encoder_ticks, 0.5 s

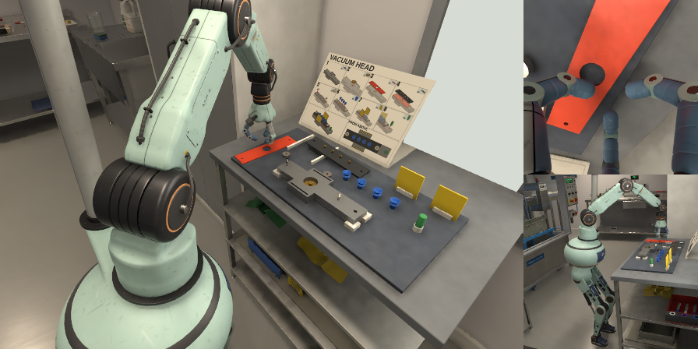R joints -34 43 81 -6 49 -48, 473 328 41, 0 0 -100, 9 100 0, 36, tips 0 -27 132, 22 13 133, -22 13 132. Torso joints 282. Base. Camera -92 -391 597, 48 62 -62, 78 -62 -2
1663,2543,2974,1983,2606,1505,36,0,-27,132,22,13,133,-22,13,132,282,0,0,2048

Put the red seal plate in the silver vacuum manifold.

1665,2575,2977,1979,2570,1508,36,0,-27,132,23,13,133,-23,13,132,282,0,0,2048
